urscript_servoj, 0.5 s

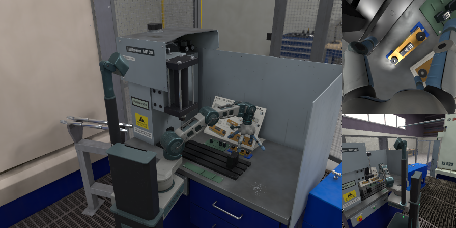R joints -1 40 56 43 0 80 -24, 640 -321 73, 0 0 -100, 97 -25 0, 145, tips 0 -82 158, 124 0 138, 0 82 158, -124 0 138. Torso joints 571. Base. Camera -967 -645 1034, 80 43 -42, 46 -89 -4
servoj([-0.0239, 0.6903, 0.9842, 0.7588, -0.0009, 1.3996, -0.4108])
rq_move(25)
set_thumb([0.000, -0.082, 0.158])
set_index([0.124, 0.000, 0.138])
set_middle([0.000, 0.082, 0.158])
set_ring([-0.124, 0.000, 0.138])
set_torso([0.571])
set_base([0.000, 0.000, 0.0000])

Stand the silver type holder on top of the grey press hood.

servoj([-0.0375, 0.7083, 0.9999, 0.7822, 0.0020, 1.3614, -0.4121])
rq_move(90)
set_thumb([0.000, -0.060, 0.158])
set_middle([0.000, 0.061, 0.158])
set_base([0.000, 0.000, -0.0003])
